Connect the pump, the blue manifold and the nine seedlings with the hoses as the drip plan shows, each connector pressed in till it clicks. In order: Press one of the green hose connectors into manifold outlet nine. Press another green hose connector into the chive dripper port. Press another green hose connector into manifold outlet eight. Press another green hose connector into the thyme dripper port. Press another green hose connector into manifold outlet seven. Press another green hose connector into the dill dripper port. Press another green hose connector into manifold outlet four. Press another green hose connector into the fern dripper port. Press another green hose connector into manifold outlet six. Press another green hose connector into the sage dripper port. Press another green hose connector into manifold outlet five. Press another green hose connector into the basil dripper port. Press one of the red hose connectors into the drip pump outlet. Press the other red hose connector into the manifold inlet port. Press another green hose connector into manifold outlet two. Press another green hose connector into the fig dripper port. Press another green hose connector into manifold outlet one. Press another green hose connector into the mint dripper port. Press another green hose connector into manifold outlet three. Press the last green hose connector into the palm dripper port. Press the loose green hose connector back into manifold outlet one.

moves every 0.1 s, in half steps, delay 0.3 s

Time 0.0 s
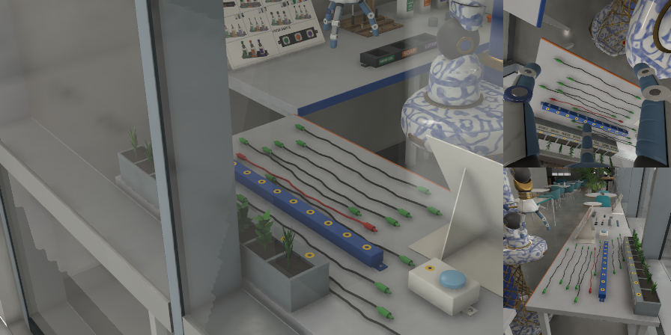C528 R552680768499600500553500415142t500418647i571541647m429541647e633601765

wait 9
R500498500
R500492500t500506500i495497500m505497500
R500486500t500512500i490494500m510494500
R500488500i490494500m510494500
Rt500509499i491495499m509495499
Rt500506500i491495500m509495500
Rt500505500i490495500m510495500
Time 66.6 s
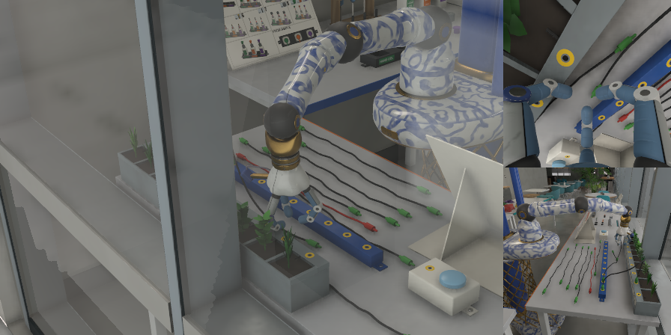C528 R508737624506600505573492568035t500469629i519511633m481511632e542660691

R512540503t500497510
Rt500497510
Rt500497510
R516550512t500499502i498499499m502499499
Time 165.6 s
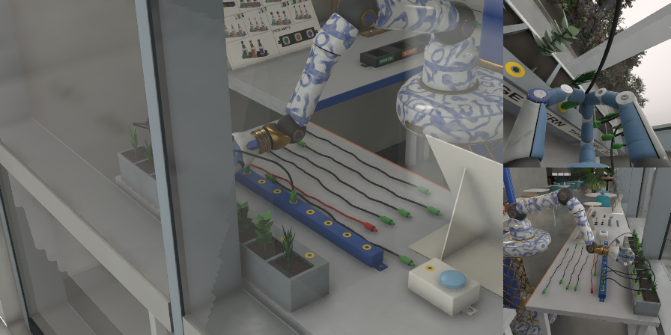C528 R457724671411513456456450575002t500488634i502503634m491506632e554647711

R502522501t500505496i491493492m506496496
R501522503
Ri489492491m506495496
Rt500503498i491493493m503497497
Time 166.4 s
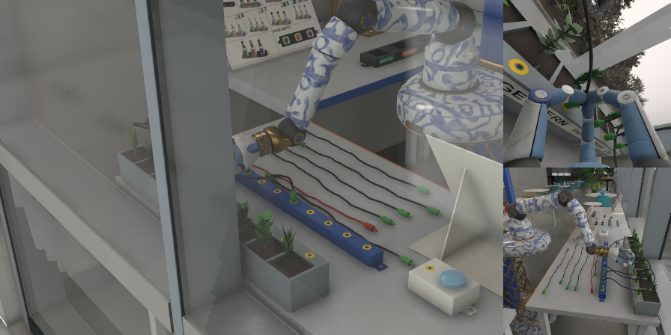C528 R457726671411512455456451575001t500489633i505504636m492506632e553649711

Rm503496497
hold
R501512503
R501504503
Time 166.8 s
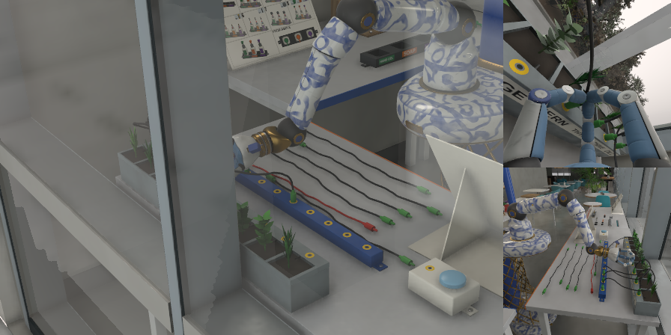C528 R457726671411512455456451575002t500490633i505504636m492506632e553649711

R499500502
R498500499
R498506499
R500516500t500505496i489493491m505497496
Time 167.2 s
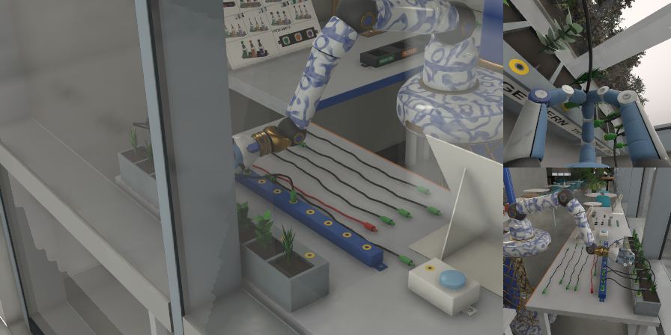C528 R457726671411512456456451575002t500490633i505504636m492506632e553648711

R501522503
R501522503t500506496i488492490m506495495
R501522503t500506496i487491490m507495495
Rt500505497i489493491m504496496
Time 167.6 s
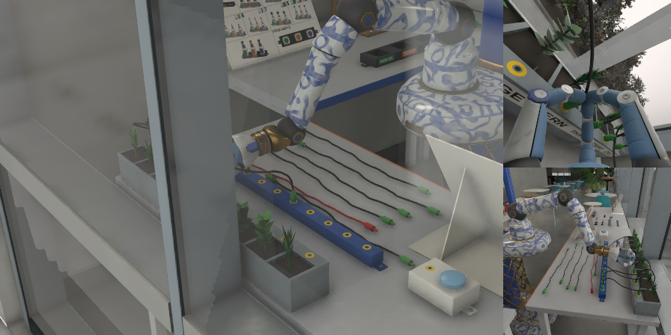C528 R456726671411512456456451575002t500489633i505503636m492506632e553649711

Rt500503498i491494493m503497497
hold
hold
R500502504i492494494m502497498
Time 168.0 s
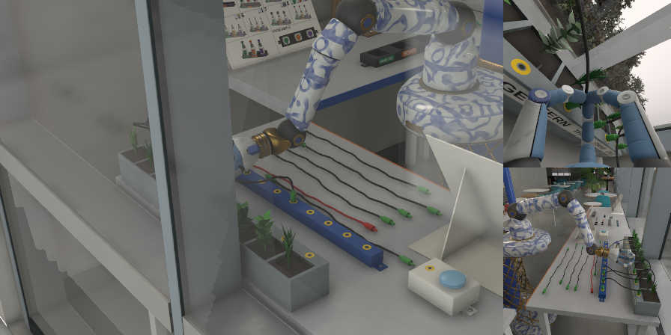C528 R457727671411512456456451575001t500489633i504504635m493506632e553650710

R500494504t500502499i496497495m501498499
R499488502t500496500i506503497m495501500
R499488502t500489500i515507497m489506500
Rt500484499i520510497m486508500
Rt500488500i515508500m489506501
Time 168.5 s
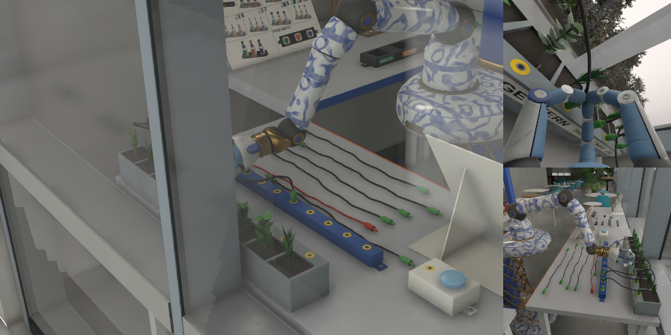C528 R457726671411513456455451575002t500489633i505504636m492505632e553649711

Rt500495500i507504501
Ri502501501
hold
hold
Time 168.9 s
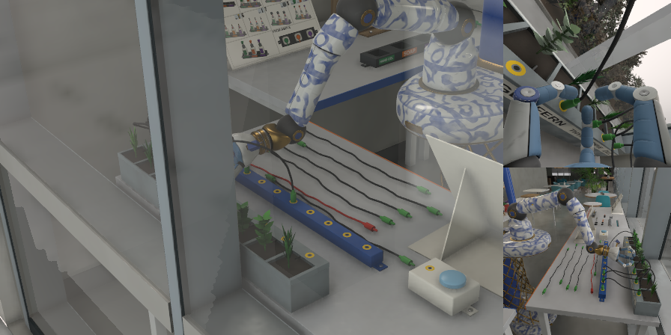C528 R456725671411513456455450575032t500474633i521512632m480512632e553647711

hold
R511494505
R525490512
R543488522e515470496
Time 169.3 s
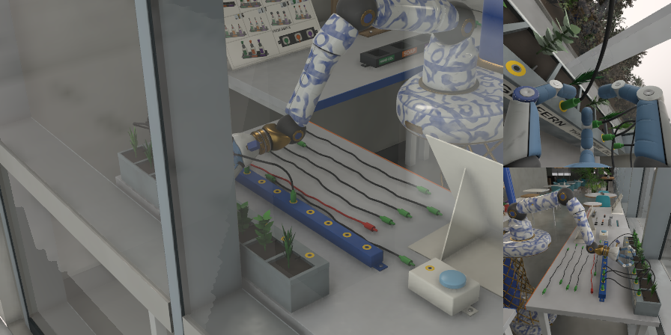C528 R456725671411513456455450574035t500474633i523513633m478513633e553647711

R555488528
R567486535
R572476535
R552432526
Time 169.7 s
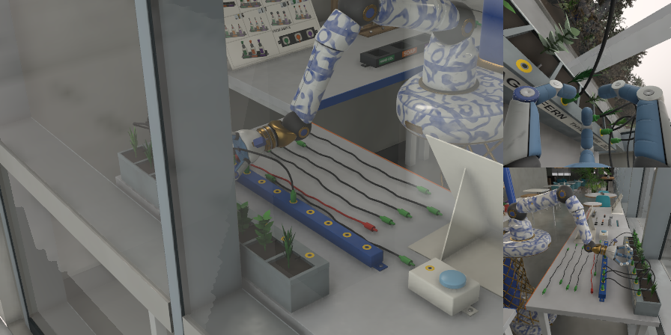C528 R460724673411513456455450574035t500474633i523513633m478513633e555643711

R529386513500500500500
R524372515509498495500
R531392523521496488500
R540442532542492475500
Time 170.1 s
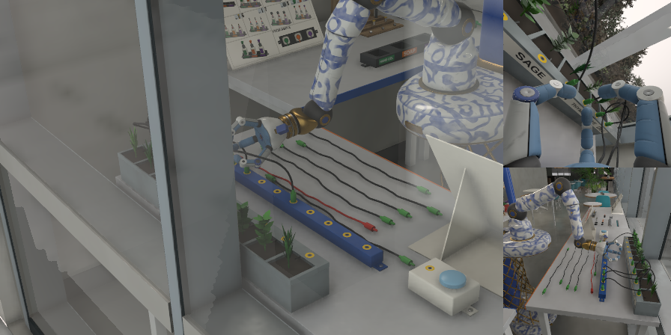C528 R474719680411514456455450574035t500474633i523513633m478513633e560632712

R545490536562484467500
R546518539571476465500
R543524540570470464500
R534520536556472469500
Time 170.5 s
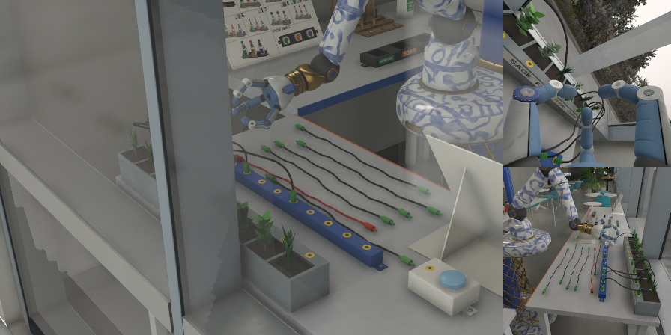C528 R480697683413523456451446568035t500474633i523513633m478513633e575609722

R524516529543474474500
R520516523535476477500
R519514522533478480500
R519512522532474478500
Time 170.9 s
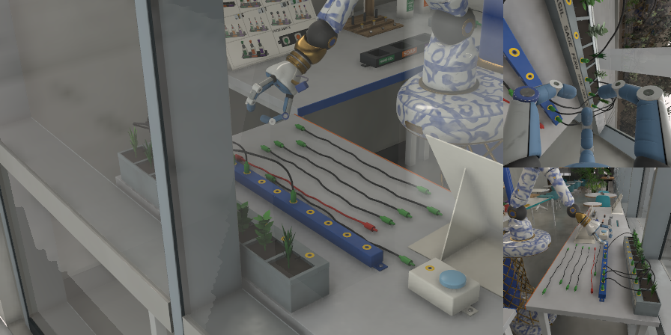C528 R490701692433564463427437525035t500474633i523513633m478513633e584600732

R521514521531470475500
R520512524529466471500
R528528526530456472500
R533548533531444475500
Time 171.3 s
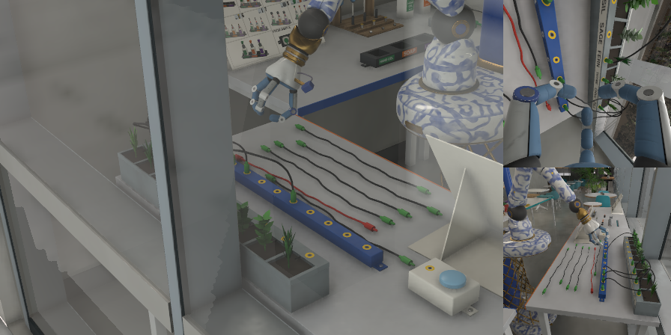C528 R495705696449581471416446497035t500474633i523513633m478513633e577600749

R528580530524452482500
R518610519512472492500
R510628507505488498500
R505630503
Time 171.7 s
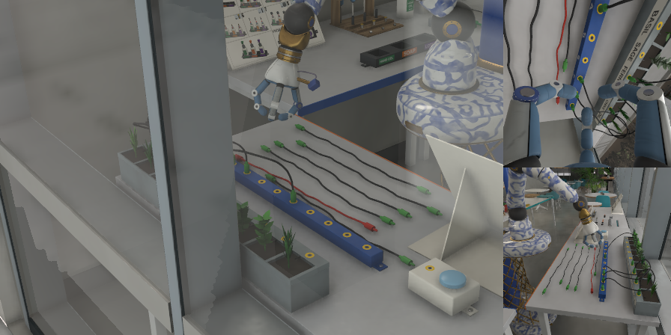C528 R501711703472594479415466460035t500474633i523513633m478513633e567608763

R502608501
R500576500
R500540500
hold
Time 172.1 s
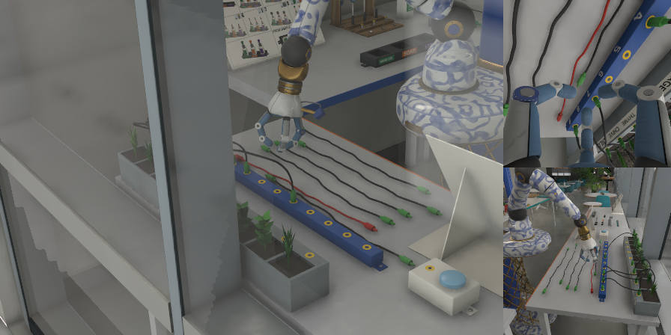C528 R503733705478596482420472447035t500474633i523513633m478513633e556618759

R502502501
Re499502506
hold
hold
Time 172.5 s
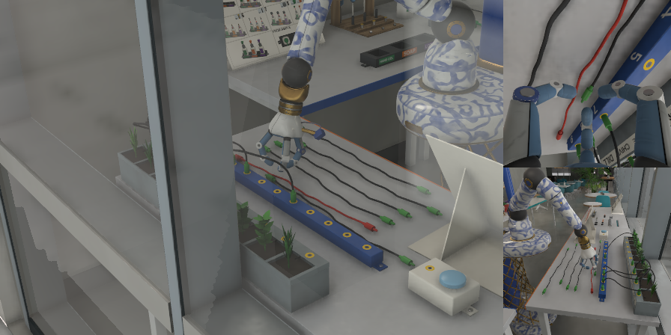C528 R503747706478596482420472447035t500474633i523513633m478513633e552623755

R481516480500498500500t500502500i499500500m501500500
R465534466500496500500
R471542473t500504498i496498498m504498498
R489534490t500502500i498499500m502499500
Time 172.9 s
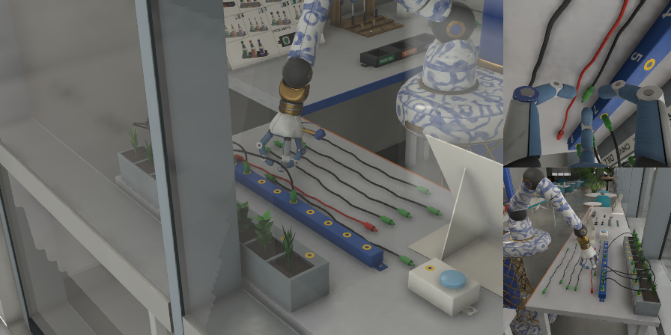C528 R504747706478596482420472448035t500474633i523513633m478513633e552624755

R499526497t500504500i496497500m504497500
R500520500i497498501m503498501
R498520499t500502501i496498500m504498500
Rt500502502i496498500m504498500
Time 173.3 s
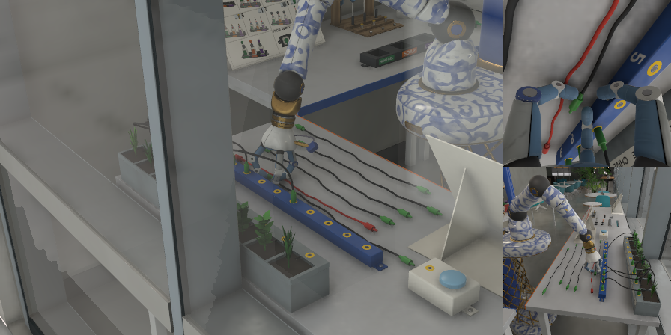C528 R499754701479596482421472446029t500478632i520512632m480511632e547632752

R496516498t500502502i496498500m505498500
R498516499i496498500m504497500
Rt500502502i496498500m504497500
R496516498t500502503i496498500m504497500
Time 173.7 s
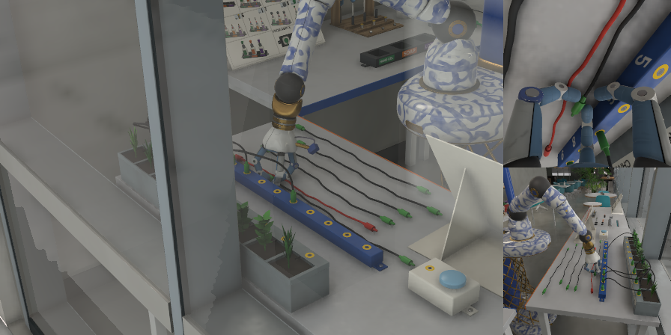C528 R499755701480596483420473446021t500482630i517510632m484509633e547633752

R496516498t500500503i496497500m501500500
Rt500497502i496497500m500500499
Ri496497500
R497516497i495498500
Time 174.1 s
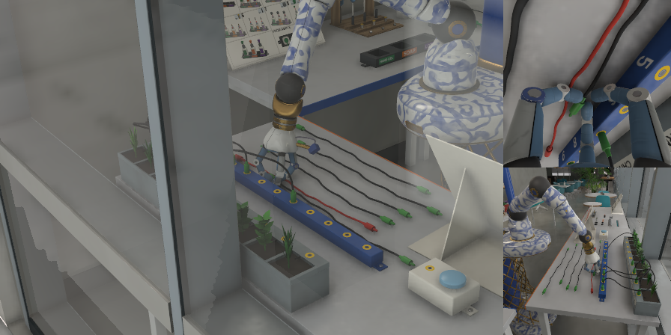C528 R500755702480596483420473446014t500484630i513507633m488507633e547632752

Ri495498500
Ri495497499
Ri495497499m500499500
Ri495497499
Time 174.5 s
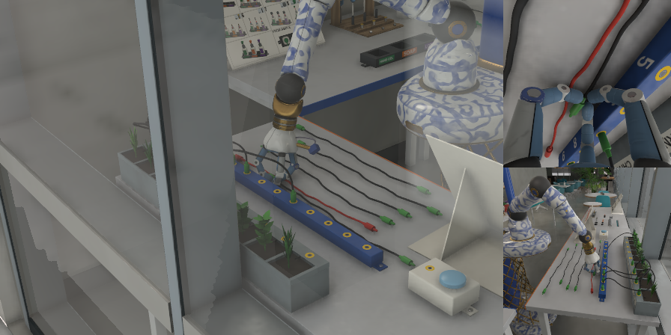C528 R500755702480596483420473446010t500485629i508504633m488508633e547632752

Rt500498503i499499498m501499499
Rt500502501i494496495m506496496
Rt500506499i491494491m511493492
Rt500507498i489493490m512492491
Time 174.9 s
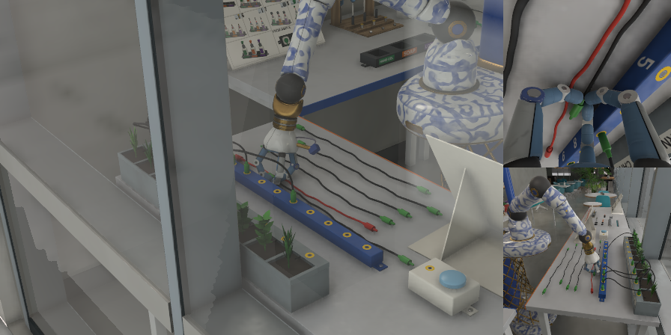C528 R500755702480596483420473446007t500485629i504503633m487508633e547632752

Rt500507498i489493490
R495512497m509494493
R495508496
R495504496
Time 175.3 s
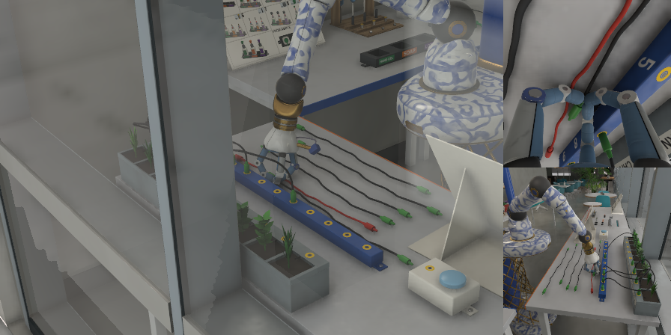C528 R500756702480596483420473446002t500486629i502502632m491506630e547632752

R495500496
R496492498i488492490
R498482499m510493493
R500470500
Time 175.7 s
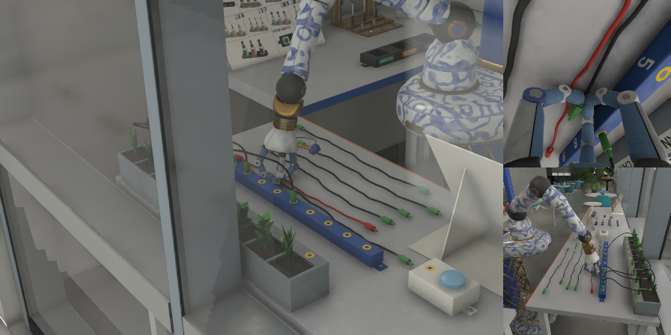C528 R500755702479596482420473446002t500487629i502502632m491506631e547632752

R502458501t500505499i491494492m507495495
R501432503
R501396503
R507370508500502500500t500506498i490493491m508494494e549436551
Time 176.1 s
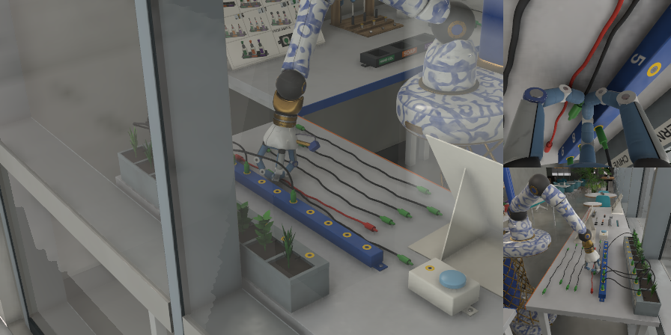C528 R500753701478596482421472446002t500487630i502502633m492506631e549629752

R516366514499506497500t500507497i489492490m509494493
R533390533496522494500i488492488m510493491
R564436556492548490500t500508496i487491488m511492491
R584474572486572487500
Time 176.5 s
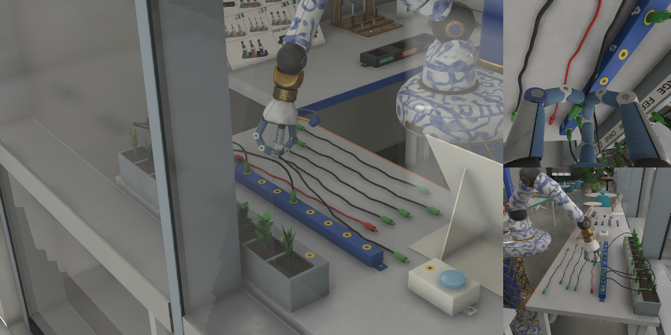C528 R501732702478596482421471447002t500487631i502503633m492506632e556619759

R581492573483584485500
R563496555480586486500i487491487
R534494531477586487500
R505492503471580496500
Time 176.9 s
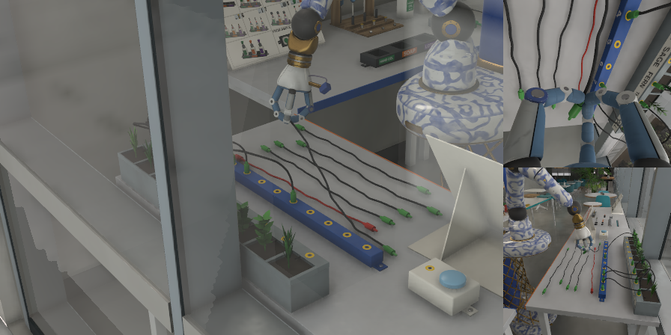C528 R512717712477596483407473475001t500487631i502502634m492506632e573604764

R478494477457570511500
R458494457445556528500
R443492443438544540500e475512478
R432490433433530549500e440534483
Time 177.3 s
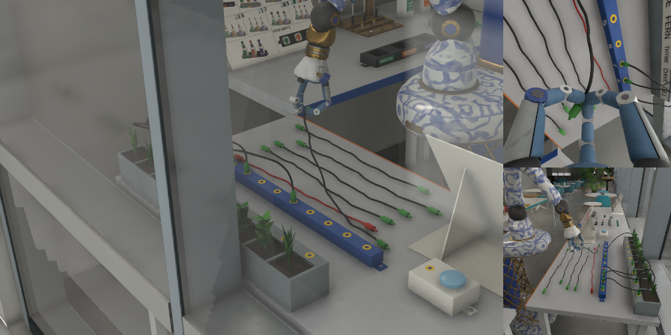C528 R520716720474595482406481530001t500487631i502502634m492506632e584597762

R422488425433516555500
R418494425437506561500
R421510428440500563500t500509495
R439544441452498555500
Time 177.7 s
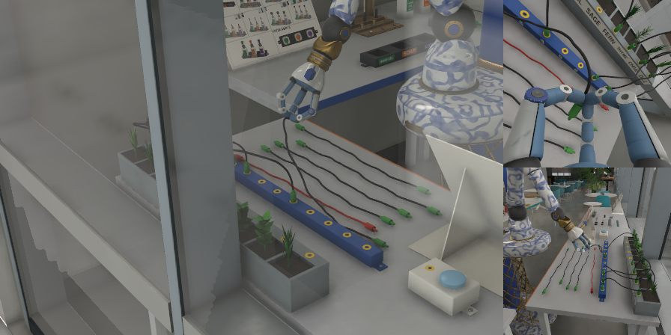C528 R510713709447575462429485569001t500487631i502502634m492506632e579599758

R464590464471498535500
R484608482485498517500i487491487
R495590491
R499556497498500504500
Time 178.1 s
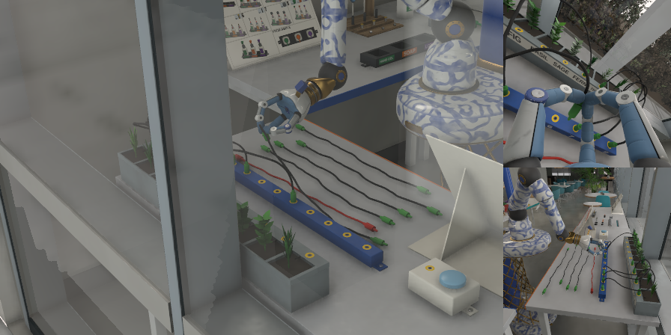C528 R491714693423523441438490577001t500487631i502502634m492506632e552625759

R502524501t500507496i488492489m510493492
Rt500506497i490493491m508495494
hold
hold
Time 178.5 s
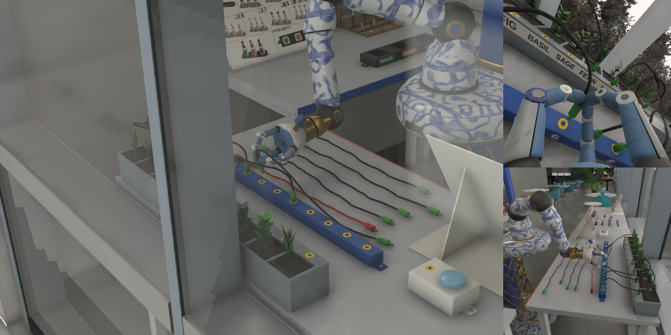C528 R489732690422513439438490578001t500487631i502502634m492506632e541647758

hold
hold
hold
hold
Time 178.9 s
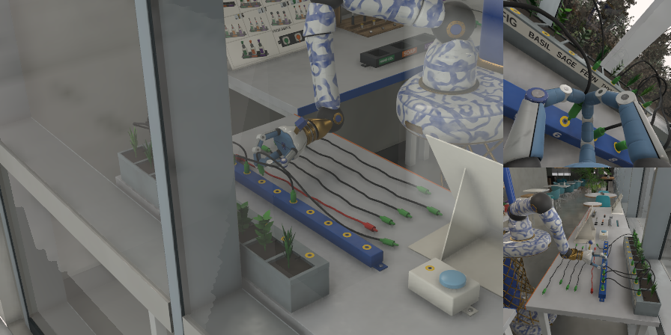C528 R489733690422513439438490578001t500487631i502502634m491506632e540648758

R502508501495502497500
R502516501488502497500
R497518501
R494514499
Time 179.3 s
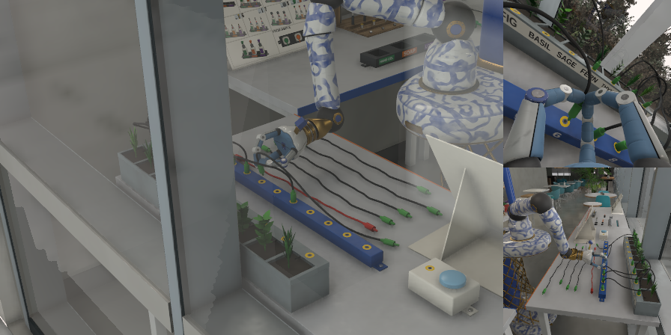C528 R489733690422513439438490578001t500487631i502502634m491506632e540648758

R492512498
R492514498
R491512500
R496510500
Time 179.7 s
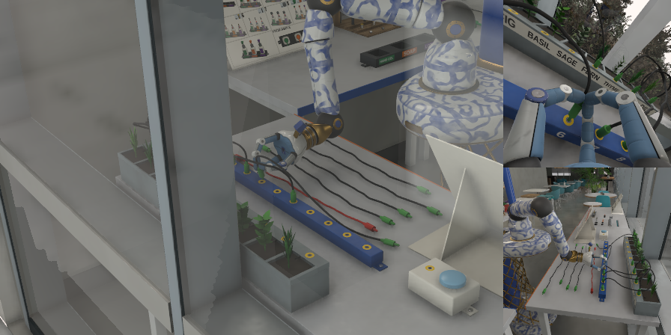C528 R489736690421511439439495579001t500487631i502502634m491506632e539653758

R501508503t500507496i489492489m509494492
R505506504t500508495i487492488m510493491
R512506508t500509495i486491487m511492490
R517506510
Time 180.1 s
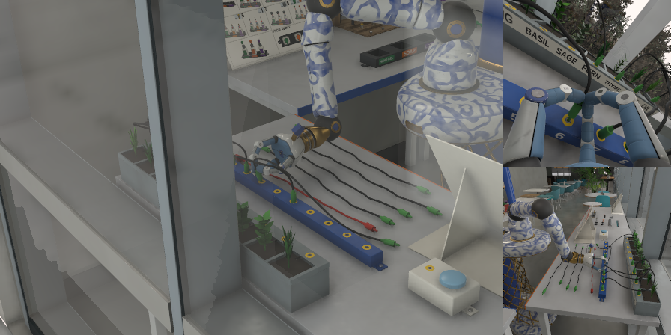C528 R488737690421511439439494579001t500487632i502502634m492506632e539655758

R517506510
R512506508m512492490
R505504504
hold
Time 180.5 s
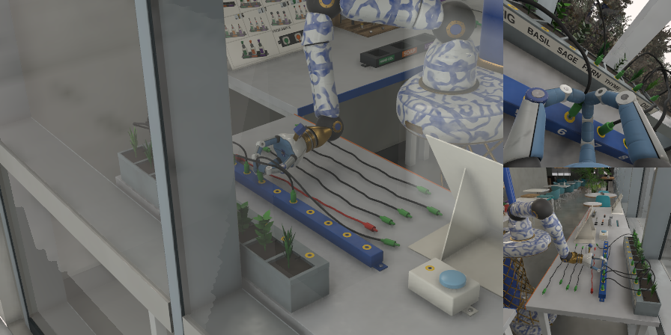C528 R489738691421511439439494579001t500487632i502502634m492506632e539655759

hold
hold
hold
hold
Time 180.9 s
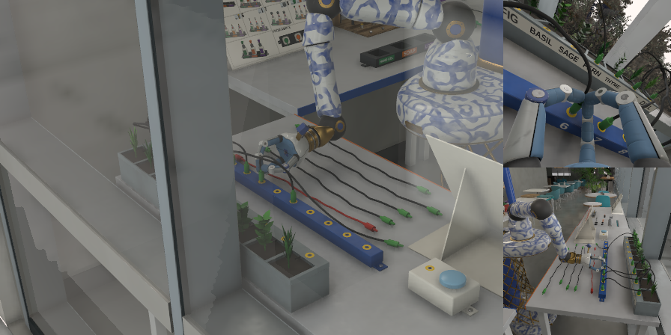C528 R491738692421511439439495579001t500487632i502502634m492506632e539655759

R503504499522498515500
R502504496544494529500
R502504496554492536500
R500504500552492535500t500510494
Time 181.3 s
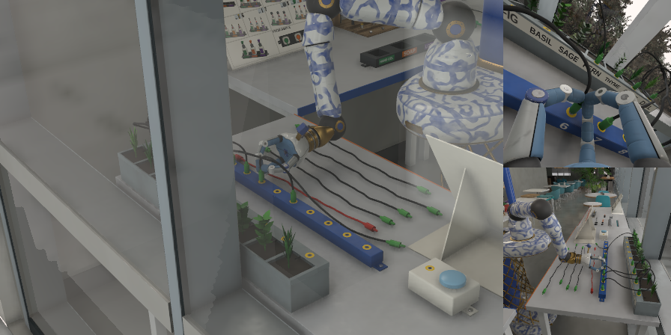C528 R491738692421511439439495579001t500487632i502502634m492506632e539655759

R499506502535496525500
hold
R499506502
hold
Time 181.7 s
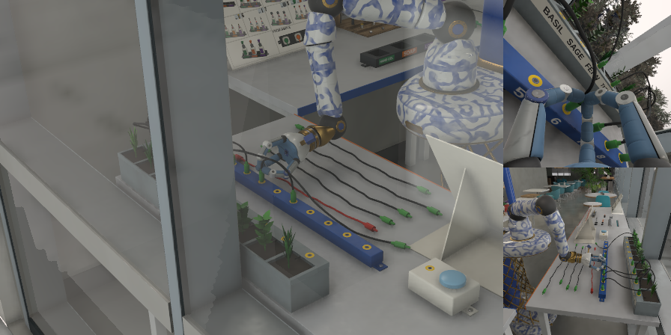C528 R491738691422513439441457568001t500487633i502502634m491505632e540651751

hold
hold
R501504507t500515489i480487479m519489483
R503502508t500520484i475484469m524486474
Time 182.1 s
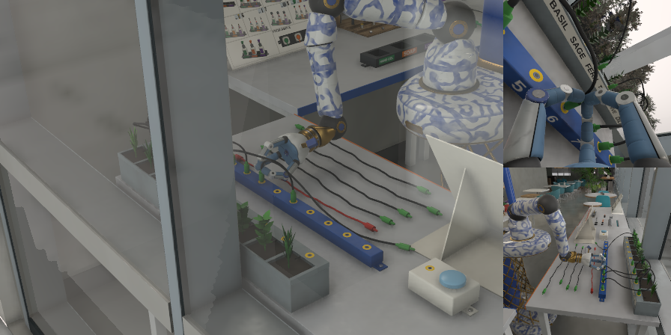C528 R491738691421512440442450565001t500487633i502502634m491505633e540651749

R501506507t500520483i475484468m525486473
R500510504t500519484i476484471m523487475
R500516504t500517487i479486476m521488479
R498522504t500515489i481487480m518490483e497512492
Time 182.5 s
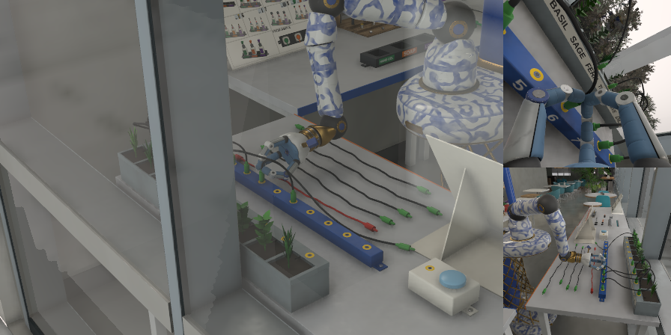C528 R491738691421513440442450565000t500488633i501502633m493504633e540651749

R498522504t500514490i483488482m516491484
R499520502t500511492i485489485m514492487
Rt500509494i488491489m511493491
Rt500506496i492492493m507495494
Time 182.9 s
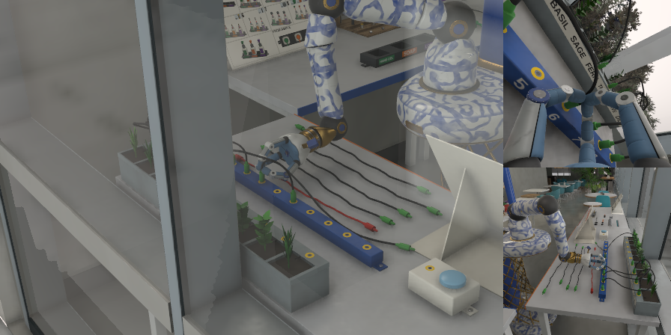C528 R491739692421512440443450565000t500488633i501503634m493504633e539652749

Rt500504497i494494495m505496496
R500516504
R500514504
R500508504t500502497i499496496m502497496
